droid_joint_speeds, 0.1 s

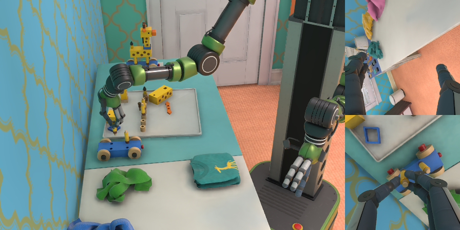R joints 24 31 70 -33 -78 -123, 610 -521 121, -1 0 -100, -16 99 0, 4, tips 0 -10 145, 12 12 146, -12 9 146. L joints 0 6 112 0 -109 0, 600 221 178, 75 0 -66, -66 0 -75, 126, tips 0 75 145, 12 -74 147, -12 -74 147. Torso joints 622. Base. Camera 1478 479 1029, -65 -52 -56, -61 79 -4

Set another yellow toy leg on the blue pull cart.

[-0.04, 0.08, -0.26, -0.04, 0.13, 0.14, 1.00, 0.000, 0.000, 0.000, 0.000, 0.000, 0.000, 0.000, 0.000, 0.000, 0.00, 0.00, 0.01, 0.00, 0.00, 0.00, 0.00, 0.000, 0.000, 0.000, 0.000, 0.000, 0.000, 0.000, 0.000, 0.000, 0.000, 0.000, 0.000, 0.00]
